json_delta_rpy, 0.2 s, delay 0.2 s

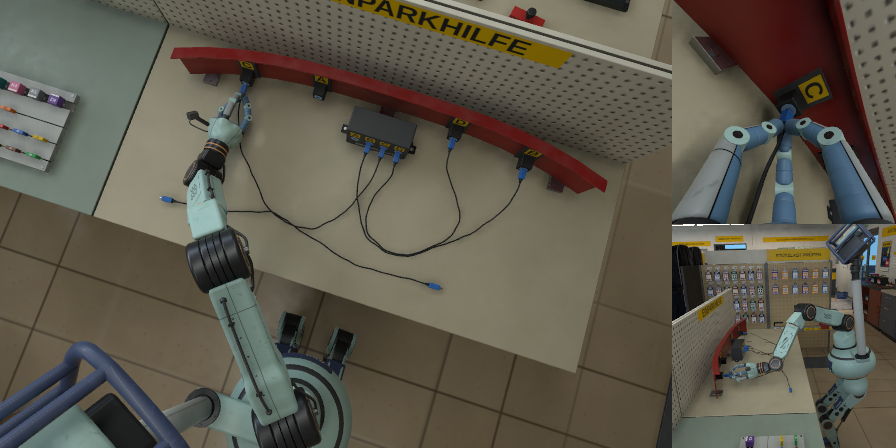R 671 384 51, 98 -1 -21, 10 -87 48, 3, tips 0 -9 147, 8 5 146, -8 5 147. Base. Camera 275 -9 1193, 13 4 -99, 30 -95 0

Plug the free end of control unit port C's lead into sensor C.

{"arm": {"position": {"x": 5.0, "y": -0.1, "z": -0.1}, "grip": 0.06}, "base": {"forward": -0.3, "left": -0.1, "turn_left": 0.0}}
